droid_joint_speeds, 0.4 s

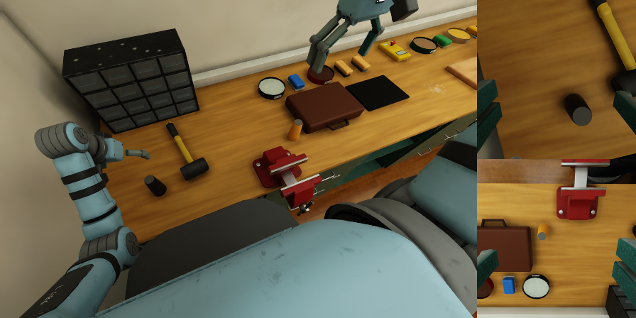R joints -19 147 91 147 -70 1, 378 -386 430, 0 0 -100, 0 100 0, 120. L joints 30 -1 102 4 -110 -11, 489 188 176, 36 -9 -93, -24 -97 0, 120. Torso joints 477. Camera 82 -25 691, 47 -19 -87, -37 -93 0

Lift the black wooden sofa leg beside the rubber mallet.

[0.00, 0.00, 0.00, 0.00, 0.00, 0.00, 0.00, -0.81, 0.23, 0.82, 0.44, 0.52, -0.22, 0.00, 0.000]
